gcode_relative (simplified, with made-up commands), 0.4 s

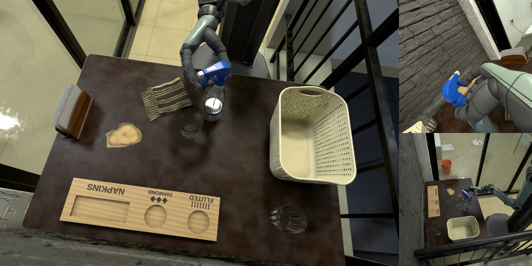R 594 10 926, 63 70 -34, 74 -67 0, 48, tips 19 17 149, 28 104 150, 5 63 149, -16 78 145. Base. Camera 929 70 1401, -36 -7 -93, -35 93 6

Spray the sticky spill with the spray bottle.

G91 G1 X0.2 Y-0.4 Z4.9 A0.0 B0.0 C0.0 S31.8
M100 (thumb) -0.1 2.5 -0.8
